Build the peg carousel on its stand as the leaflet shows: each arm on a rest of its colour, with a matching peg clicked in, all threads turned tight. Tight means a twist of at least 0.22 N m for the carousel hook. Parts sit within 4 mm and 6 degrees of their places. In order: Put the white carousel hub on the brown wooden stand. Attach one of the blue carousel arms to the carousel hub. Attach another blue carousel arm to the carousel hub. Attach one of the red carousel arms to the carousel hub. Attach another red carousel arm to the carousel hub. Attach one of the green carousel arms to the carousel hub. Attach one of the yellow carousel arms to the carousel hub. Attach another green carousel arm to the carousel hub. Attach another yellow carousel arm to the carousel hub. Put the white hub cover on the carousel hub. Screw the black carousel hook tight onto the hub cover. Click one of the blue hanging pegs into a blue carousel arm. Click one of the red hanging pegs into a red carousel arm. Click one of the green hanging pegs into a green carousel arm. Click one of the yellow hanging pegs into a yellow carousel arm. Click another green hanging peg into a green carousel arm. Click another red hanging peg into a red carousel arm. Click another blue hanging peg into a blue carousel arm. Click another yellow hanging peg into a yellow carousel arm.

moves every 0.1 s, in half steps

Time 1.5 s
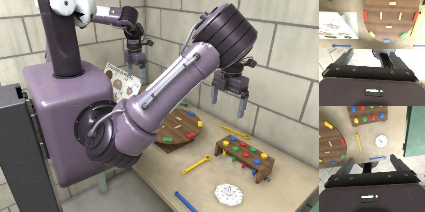C528 R561596430500600500555500417110e532518360 L476597508500600500555500417110e401518497

R498498497 L498496497
R498492497 L498492497
R498480497e502484506 L499480498e507480500
R500462497e502466506 L500462497e508462501
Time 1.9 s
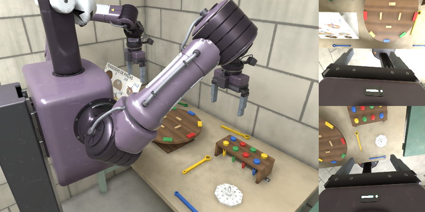C528 R561593431500600500555500417110e532517360 L476594508500600500555500417110e401517497

R500450497e500456507 L499450496e507454500
R498446497e497456507 L498444497e506454498
R498450497e499458506 L498448497e506456498
R498454497e502460506 L498454497e507456500
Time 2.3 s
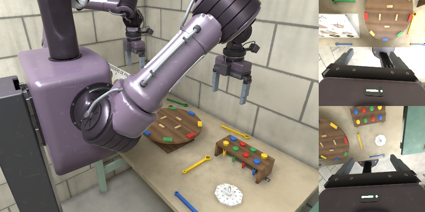C528 R561582430500600500555500417110e531507360 L476583508500600500555500417110e401507496

R500456497e502460506 L500456497e507456500
R500462497e503462505 L500462497e507460503
R498476497e505472504 L498476497e507470507
L498490497
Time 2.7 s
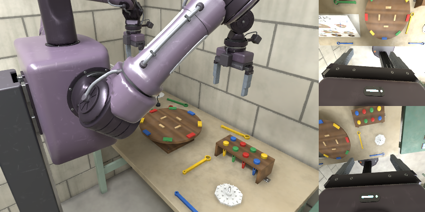C528 R561576430500600500555500417110e532498360 L476577508500600500555500417110e401499497

hold
hold
hold
hold
B500502500
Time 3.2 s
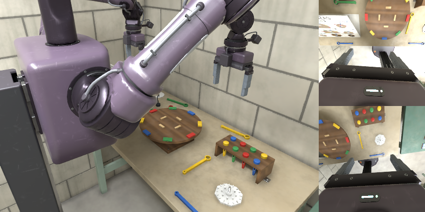C528 R561576431500600500555500417110e532498360 L476577508500600500555500417110e401499497

B501510500
B502521500
B503532500
B503541500
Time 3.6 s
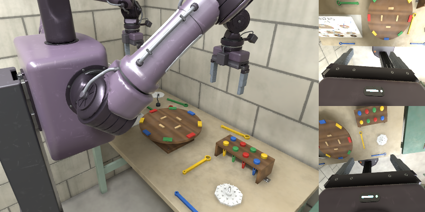C528 R558576436500600500555501417110e528498367 L473577513499600500555501417110e397499504

B504548500
B504552500
B505553500
B504551500
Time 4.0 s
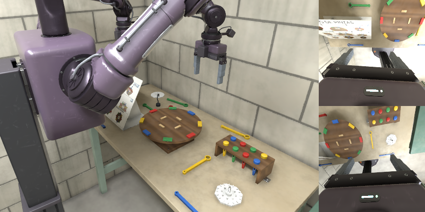C528 R546576458500600500555500417110e517498387 L461577535500600500555500417110e386499524

B504546500
B503539500
B503529500
B501519500
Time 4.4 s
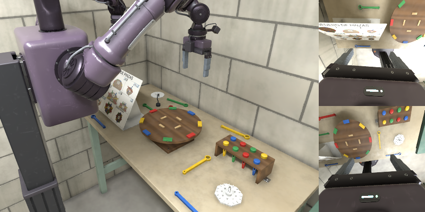C528 R538576473500600499555499417110e509498402 L452578551500600500555500417110e378498539

hold
hold
hold
hold
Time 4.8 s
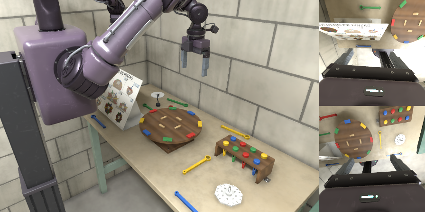C528 R537576473500600500555500417110e508498403 L452577550500600500555500417110e377498540

hold
hold
hold
hold
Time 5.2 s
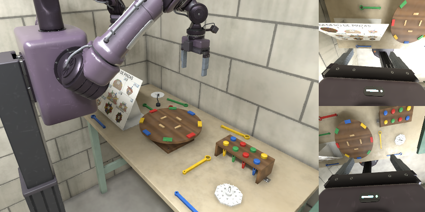C528 R537576474500600500555500417110e508498404 L452577552500600500555500417110e377499541

hold
hold
R508510480500498500500
R517522461500496500460
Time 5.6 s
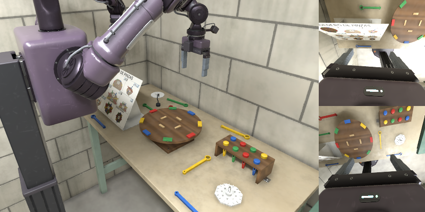C528 R538577473500600500556500417110e508498403 L452577551500600500555500417110e377499541

R529536441500494500460
R537548423500492500460
R541556413500490500500e520524442
R545558407502490499460e516524443
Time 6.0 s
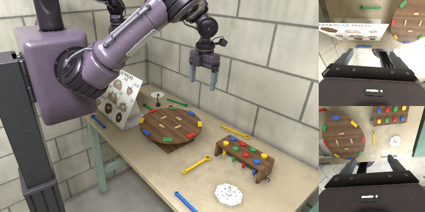C528 R545588458500600500561500421087e513503390 L452577551500600500555500417110e377499541

R545556410502490499460e521538439
R545558410500490500460e523548442
R545560410500490500460e523556445
R543560411500490500500e515552448
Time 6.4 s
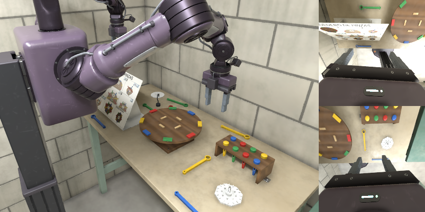C528 R556601438500600500567501426053e517513376 L452577551500600500555500417110e377499541

R541568415500490500500e515556455
R538574425499490498500e517566461
R532584434499492498500e517572469
R528592442499494498500e516576474
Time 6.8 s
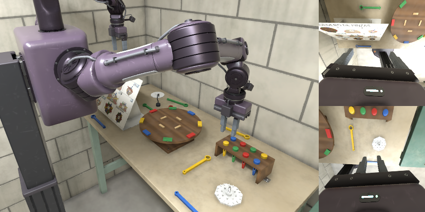C528 R564618422499600500572501431030e520527366 L452577551500600500555500417110e377499541

R523600452500496500500e515576482
R518606463502496499500e513568494
R512608472e511564502
R508608480500498497500e513560515
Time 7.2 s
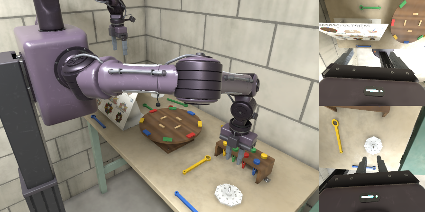C528 R569642413499600500574501433030e522542363 L452577551500600500555500417110e377499541

R502602489e512558521
R499592496e513546525
R499570498
R498546501
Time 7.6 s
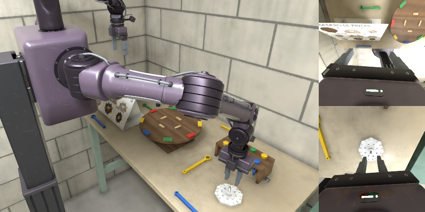C528 R570663411500600500575500433030e525552367 L452577551500600500555500417110e377498541

R498522501
R498504501
R498496501
hold
hold
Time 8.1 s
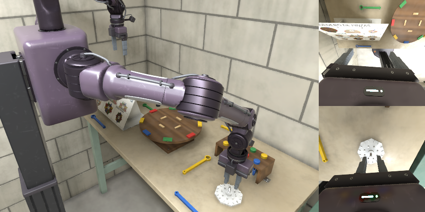C528 R570666411500600501575500433030e525554368 L452577551500600500555500417110e377498541

hold
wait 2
R496492501
hold
hold
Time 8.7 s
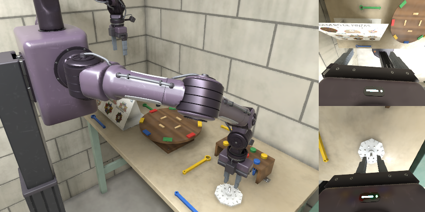C528 R570666411500600501575500433030e525553368 L452577551500600500555500417110e377498541

hold
R496512501
R496528501498498501500
R496532501
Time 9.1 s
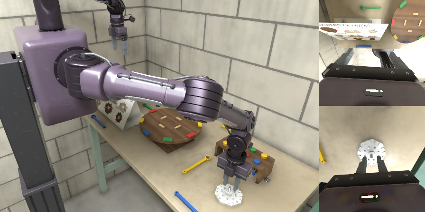C528 R570670411500600500575500434030e525555370 L452577551500600500555500417110e377498541

R494530502
R497522502
R497512500
R497504500
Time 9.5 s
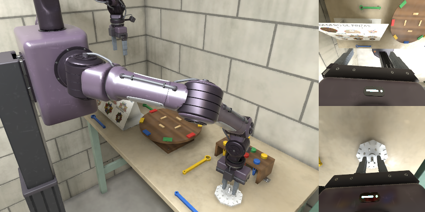C528 R569675411500600500575500434030e526558372 L452577551500600500555500417110e377498541

R497500500
hold
R497496500500500500470
hold
R498498501
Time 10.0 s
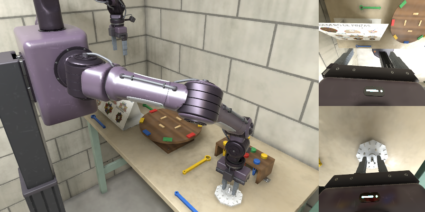C528 R569675412500600500575500434024e526558372 L452577551500600500555500417110e377498541

hold
hold
hold
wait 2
R493476507
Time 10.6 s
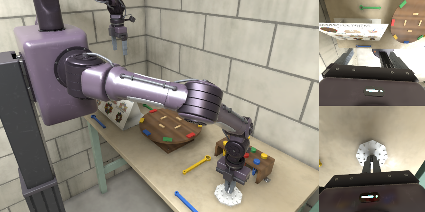C528 R569675412500600500575500434006e526558372 L452577551500600500555500417110e377498541

R485456520500498500500
R472440547500496500500
R458432569500494500500e508472514
R448428585500490500500e511468526
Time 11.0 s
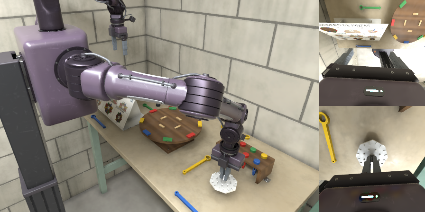C528 R564664421500600500577500436006e526553371 L452577551500600500555500417110e377498541

R445430592500490500500e511470536
R444432595500490500500
R444436595498490501500
R443442596500490500500
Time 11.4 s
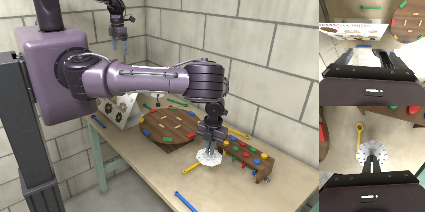C528 R552650442500600500582500442006e528547380 L452577551500600500555500417110e377499540

R439448598500490500500
R437456602501488502500e505482584
R437466605501488502500
R438476607500490500500
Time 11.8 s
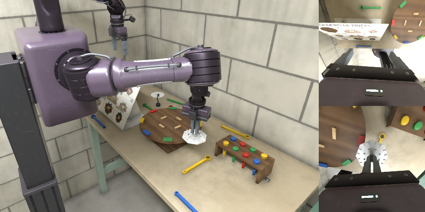C528 R539641465500600500586500450006e529544397 L452577551500600500555500417110e377499540

R436484608500490500500e486490612
R436494608500488500500e477488614
R438502607502488499500e469500609
R438508600503490500500e462508602
